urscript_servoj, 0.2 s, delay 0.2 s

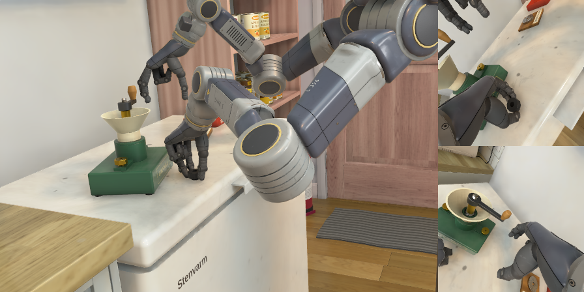R joints 20 66 -46 92 32 -102 36, 572 -118 1019, 0 0 -100, 100 3 0, 79, tips 15 -1 124, 24 91 125, 6 95 125, -10 40 66, -21 39 60. L joints 34 58 -82 100 46 -68 21, 485 20 867, 0 1 -100, -76 65 1, 28, tips 15 -23 124, 24 -66 126, 6 -65 126, -10 -43 56, -22 -42 51. Torso joints 543. Base. Camera 240 1001 1208, 18 -95 -27, -98 -16 -8
servoj([0.3577, 1.1440, -0.8043, 1.6031, 0.5551, -1.7807, 0.6223]) # right
rq_move(44) # right
set_thumb([0.015, -0.001, 0.124]) # right
set_index([0.024, 0.091, 0.125]) # right
set_middle([0.006, 0.095, 0.125]) # right
set_ring([-0.010, 0.040, 0.066]) # right
set_little([-0.021, 0.039, 0.060]) # right
servoj([0.5892, 1.0118, -1.4287, 1.7499, 0.8064, -1.1828, 0.3679]) # left
rq_move(181) # left
set_thumb([0.015, -0.023, 0.124]) # left
set_index([0.024, -0.066, 0.126]) # left
set_middle([0.006, -0.065, 0.126]) # left
set_ring([-0.010, -0.043, 0.056]) # left
set_little([-0.022, -0.042, 0.051]) # left
set_torso([0.543])
set_base([0.000, 0.000, 0.0000])

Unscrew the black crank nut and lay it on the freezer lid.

servoj([0.1387, 1.3557, -0.7538, 1.4098, 0.6016, -1.8296, 0.6484]) # right
rq_move(138) # right
set_thumb([0.015, 0.018, 0.124]) # right
set_index([0.024, 0.072, 0.126]) # right
set_middle([0.006, 0.076, 0.125]) # right
servoj([0.5842, 1.0433, -1.4177, 1.7596, 0.8333, -1.1974, 0.3811]) # left
rq_move(133) # left
set_thumb([0.015, -0.016, 0.124]) # left
set_index([0.024, -0.077, 0.125]) # left
set_middle([0.006, -0.078, 0.125]) # left
set_ring([-0.010, -0.040, 0.059]) # left
set_little([-0.021, -0.039, 0.054]) # left
set_base([0.000, 0.000, -0.0001])
